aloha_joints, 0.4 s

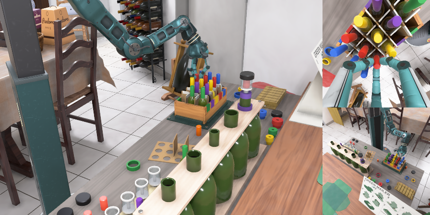R joints -5 32 77 -29 -81 -135, 600 -10 154, 0 0 -100, -73 68 0, 17, tips 0 -16 152, 16 9 152, -14 8 152. Torso joints 690. Base. Camera -242 -1294 751, 41 80 -44, 88 -47 -4
[-0.081, 0.557, 1.343, -0.498, -1.406, -2.356, 0.11, 0.000, -0.016, 0.152, 0.016, 0.009, 0.152, -0.014, 0.008, 0.152, 0.690, 0.000, 0.000, 0.000]

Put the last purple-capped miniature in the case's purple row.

[-0.079, 0.572, 1.405, -0.497, -1.479, -2.388, 0.15, 0.000, -0.019, 0.152, 0.019, 0.011, 0.152, -0.017, 0.010, 0.152, 0.690, 0.000, 0.000, 0.000]
